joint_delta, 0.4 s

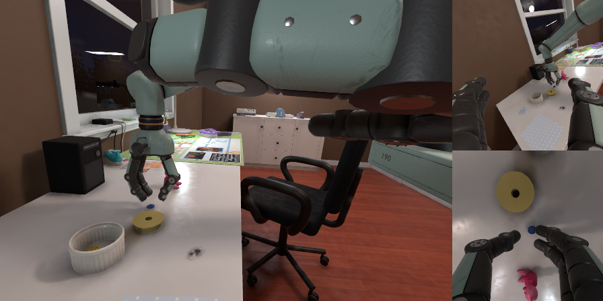R joints -15 86 -45 34 4 81 -19, 797 -143 46, 0 0 -100, 99 -11 0, 26, tips 0 -25 177, 15 24 178, -15 24 178. L joints 41 27 8 143 -48 -80 88, 544 228 312, 80 -59 -7, -59 -76 -28, 152, tips 0 92 177, 15 -91 178, -15 -91 178. Torso joints 534. Camera 582 371 309, 4 -97 -25, -100 -6 5

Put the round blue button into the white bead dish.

R519526499449494519505501t500500500i500500500m500500500
